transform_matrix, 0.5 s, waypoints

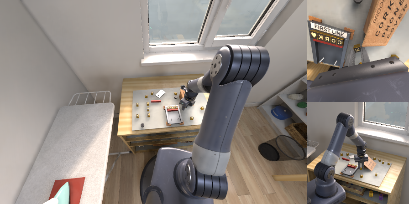R 477 60 52, 0 0 -100, 81 -58 0, 19. Base. Head 15 55. Camera 11 172 724, 55 15 -82, 26 -97 0
matrix: 0.584 0.812 -0.002 0.477 0.812 -0.584 0.004 0.060 0.002 -0.004 -1.000 0.052; gripper: 0.019
base: 0.000 0.000 0.000
head: 0.260 0.958

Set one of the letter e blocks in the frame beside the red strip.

matrix: -0.113 0.994 -0.001 0.422 0.994 0.113 0.000 0.129 0.000 -0.001 -1.000 0.083; gripper: 0.010
